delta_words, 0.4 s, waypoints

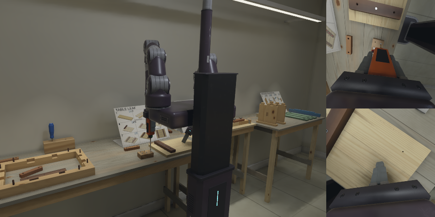R 164 558 1565, -40 91 8, 20 0 98, 0. L -73 403 1353, 1 100 1, 55 1 -83, 46. Base. Camera 1414, 0 20 98, 100 -2 0

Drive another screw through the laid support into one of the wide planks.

R down 8 tipaway 0 open 1 L down 10 tipaway 0 close 10 B500500500
